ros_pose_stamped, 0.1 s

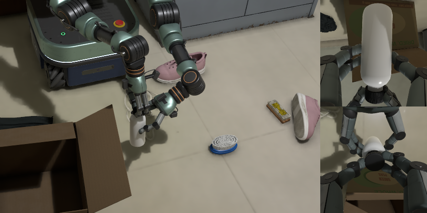R 700 -6 342, 18 3 -98, 98 13 18, 23, tips 0 -20 144, 12 21 146, -12 19 145. L 707 -1 273, 14 -88 -46, 98 7 16, 43, tips 0 35 145, 12 -25 147, -12 -25 146. Camera 1808 -464 1641, -62 30 -73, 36 93 8
right_pose: {position: {x: 0.6999, y: -0.0058, z: 0.3418}, orientation: {x: 0.656, y: 0.750, z: 0.069, w: 0.057}}
right_gripper: {position: 0.0235}
right_thumb: {thumb_x: 0.0000, thumb_y: -0.0203, thumb_z: 0.1441}
right_index: {index_x: 0.0115, index_y: 0.0211, index_z: 0.1457}
right_middle: {middle_x: -0.0115, middle_y: 0.0195, middle_z: 0.1455}
left_pose: {position: {x: 0.7070, y: -0.0009, z: 0.2733}, orientation: {x: 0.611, y: 0.597, z: -0.300, w: 0.425}}
left_gripper: {position: 0.0432}
left_thumb: {thumb_x: 0.0000, thumb_y: 0.0350, thumb_z: 0.1447}
left_index: {index_x: 0.0115, index_y: -0.0252, index_z: 0.1467}
left_middle: {middle_x: -0.0115, middle_y: -0.0254, middle_z: 0.1455}

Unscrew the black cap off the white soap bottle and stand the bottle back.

right_pose: {position: {x: 0.6996, y: -0.0060, z: 0.3437}, orientation: {x: 0.506, y: 0.858, z: 0.055, w: 0.068}}
right_gripper: {position: 0.0088}
right_thumb: {thumb_x: 0.0000, thumb_y: 0.0118, thumb_z: 0.1268}
right_index: {index_x: 0.0115, index_y: -0.0049, index_z: 0.1347}
right_middle: {middle_x: -0.0115, middle_y: -0.0053, middle_z: 0.1347}
left_pose: {position: {x: 0.7067, y: -0.0012, z: 0.2731}, orientation: {x: 0.613, y: 0.595, z: -0.298, w: 0.426}}
left_gripper: {position: 0.0282}
left_thumb: {thumb_x: 0.0000, thumb_y: -0.0003, thumb_z: 0.1316}
left_index: {index_x: 0.0115, index_y: 0.0058, index_z: 0.1340}
left_middle: {middle_x: -0.0115, middle_y: 0.0015, middle_z: 0.1353}
